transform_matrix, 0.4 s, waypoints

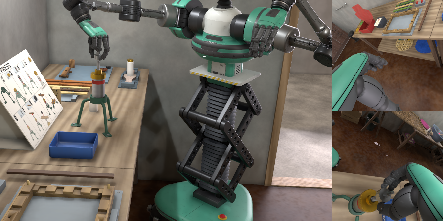R 602 -182 1097, 0 0 -100, -21 98 0, 26, tips 15 21 125, 24 63 126, 6 63 125, -10 40 66, -22 39 60. L 417 398 1198, 0 0 -100, -100 0 0, 96, tips 15 12 123, 21 -106 124, 4 -106 125, -13 -107 122, -28 -104 102. Base. Camera 1637 1009 1472, -73 -59 -35, -65 76 5
right matrix: -0.977 -0.213 0.002 0.602 -0.213 0.977 0.000 -0.182 -0.002 0.000 -1.000 1.097; gripper: 0.026; thumb: 0.015 0.021 0.125; index: 0.024 0.063 0.126; middle: 0.006 0.063 0.125; ring: -0.010 0.040 0.066; little: -0.022 0.039 0.060
left matrix: -0.001 -1.000 0.003 0.417 -1.000 0.001 -0.003 0.398 0.003 -0.003 -1.000 1.198; gripper: 0.096; thumb: 0.015 0.012 0.123; index: 0.021 -0.106 0.124; middle: 0.004 -0.106 0.125; ring: -0.013 -0.107 0.122; little: -0.028 -0.104 0.102
base: 0.000 0.000 0.000

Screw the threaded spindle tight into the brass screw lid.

right matrix: -0.978 -0.211 0.001 0.603 -0.211 0.978 0.000 -0.183 0.000 0.000 -1.000 1.096; gripper: 0.009; thumb: 0.016 0.034 0.123; index: 0.023 0.056 0.124; middle: 0.006 0.057 0.123; ring: -0.010 0.040 0.063; little: -0.021 0.039 0.057
left matrix: -0.001 -1.000 0.003 0.417 -1.000 0.001 -0.002 0.398 0.002 -0.003 -1.000 1.198
